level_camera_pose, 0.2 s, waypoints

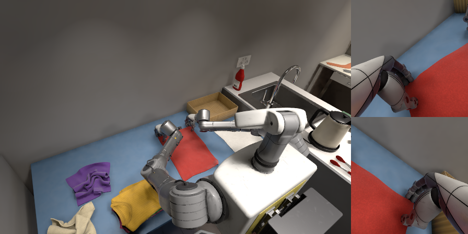R 163 1062 1110, -1 100 3, -46 -3 89, 39, tips 14 23 134, 25 78 135, 7 78 135, -12 78 131. L -35 1062 1001, -1 100 3, 46 3 -89, 38, tips 14 -23 134, 25 -77 135, 7 -77 135, -12 -78 132. Base. Camera 1081, 4 66 75, 100 -5 0
R541765528499600503454497589039t500500500i500500500m500500500r500500500 L491766500499600503546503411038t500500500i500500500m500500500r500500500 B500500500

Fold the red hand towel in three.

R541766528499600503454496589037t500502500 L491766500499600503546503411026t501490498i500506499m500504499r500507500
